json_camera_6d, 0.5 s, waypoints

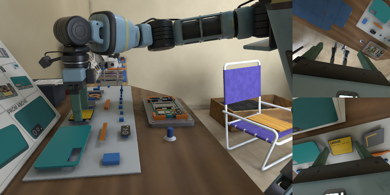R -179 35 569, 1 95 30, -10 -30 95, 81. L 92 -126 208, 1 96 30, -35 -27 90, 110. Base. Camera 226, -1 -96 -30
{"right": {"position": [-0.179, 0.035, 0.569], "rotation": [-0.995, 0.042, -0.093, -0.101, -0.298, 0.949], "gripper": 0.081}, "left": {"position": [0.092, -0.126, 0.208], "rotation": [-0.936, 0.110, -0.333, -0.351, -0.274, 0.895], "gripper": 0.110}, "base": [0.000, 0.000, 0.000]}

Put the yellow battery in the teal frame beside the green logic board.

{"right": {"position": [-0.179, 0.037, 0.570], "rotation": [-0.995, 0.041, -0.094, -0.101, -0.299, 0.949], "gripper": 0.082}, "left": {"position": [0.092, -0.126, 0.208], "rotation": [-0.936, 0.110, -0.333, -0.351, -0.274, 0.895], "gripper": 0.110}, "base": [0.000, 0.000, 0.000]}
